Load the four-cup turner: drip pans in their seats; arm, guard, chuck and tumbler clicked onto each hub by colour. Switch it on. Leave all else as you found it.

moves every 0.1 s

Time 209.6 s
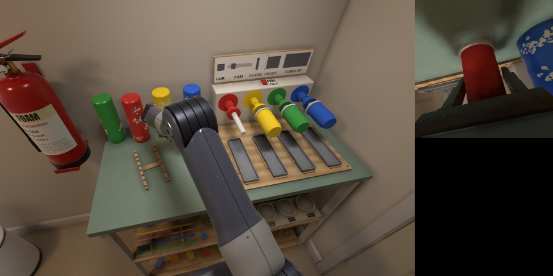C544 R494650403574564523470501595068e490570328 E488544

R501499499500500501460
R501499499500500501460
R501499499500500500490
R502496498501500500490
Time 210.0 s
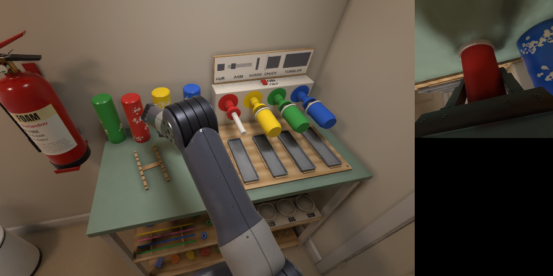C544 R494650403573564523470501595064e491570328 E488544

R502491496502500501490
R505486493504502504500
R508483489507504507500
R513481484512507511500
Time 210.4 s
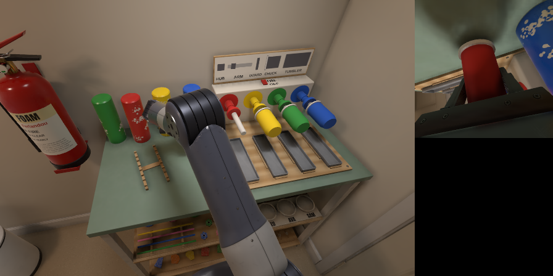C544 R496644400569567525474490596064e494563324 E488544

R517480479515509514500
R519482476516510517500
R520483475516511518500
R520483475515512518500
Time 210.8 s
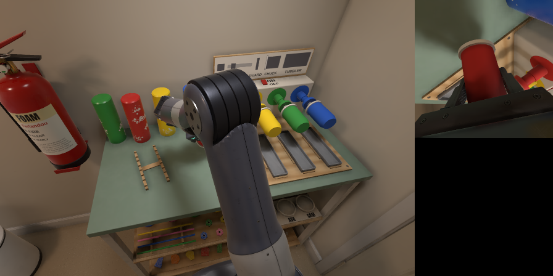C544 R504637390556576533495463593064e504547311 E488544

R520483475515513519500
R521484475514513519500
R520485476513512519500
R520485476513513520500
